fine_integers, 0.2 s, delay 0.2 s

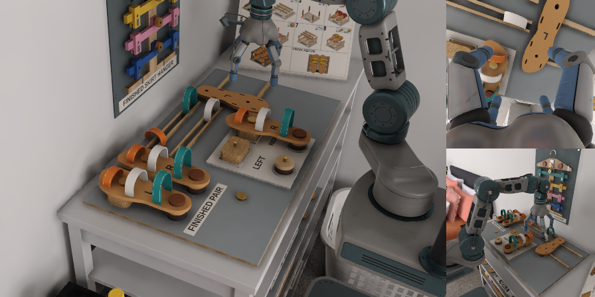R 550 -182 175, 0 1 -100, -40 -92 0, 138, tips 0 -79 158, 78 0 157, 0 79 157, -79 0 157. Base. Camera 37 1078 876, 34 -73 -59, -88 -47 6
54962,-18181,17459,-30701,6463,90,13831,0,-7874,15753,7827,0,15719,0,7857,15739,-7883,0,15732,0,0,0

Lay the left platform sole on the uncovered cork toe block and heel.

57010,-22937,10689,-29467,10816,96,13841,0,-7896,15708,7866,0,15712,0,7864,15711,-7876,0,15685,2,1,2
